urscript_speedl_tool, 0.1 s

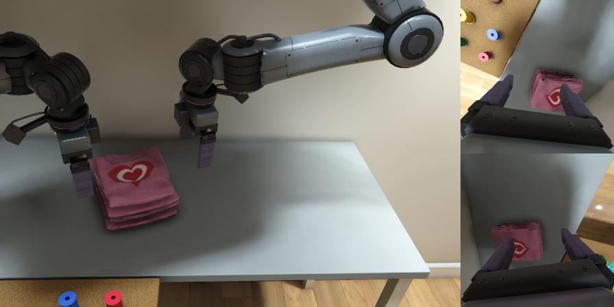R -48 468 688, -7 99 13, 44 15 -88, 94. L -264 470 581, -6 99 13, -44 -15 89, 94. Base. Camera 1476, 4 57 82, 100 -6 0

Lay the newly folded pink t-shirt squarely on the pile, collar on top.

speedl(in_tool([0.010, 0.000, -0.006, 0.00, 0.00, 0.00]), a=5) # right
rq_move(0) # right
speedl(in_tool([0.012, 0.002, -0.006, 0.00, 0.00, 0.00]), a=5) # left
rq_move(0) # left
set_base([0.000, 0.000, 0.00])
